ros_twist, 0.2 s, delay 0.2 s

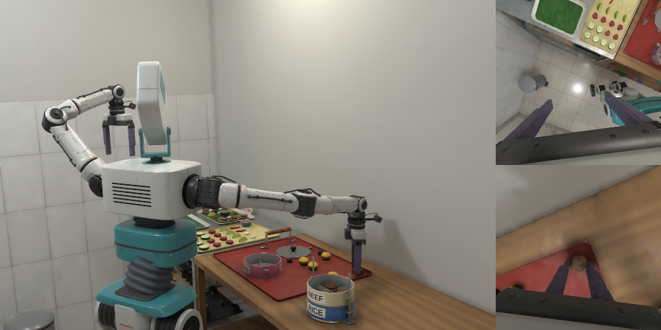R 516 -582 844, 0 0 -100, -88 -47 0, 40. L 299 395 1285, 0 0 -100, 0 -100 0, 128. Base. Camera -1226 -1109 1568, 86 49 -17, 49 -87 -3

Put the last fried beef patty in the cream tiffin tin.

right_twist: {linear: {x: -0.095, y: 0.010, z: 0.118}, angular: {x: 0.00, y: 0.00, z: -0.08}}
right_gripper: {position: 0.039}
left_twist: {linear: {x: 0.000, y: 0.000, z: 0.000}, angular: {x: 0.00, y: 0.00, z: 0.00}}
left_gripper: {position: 0.128}
cmd_vel: {linear: {x: 0.000, y: 0.000}, angular: {z: 0.00}}
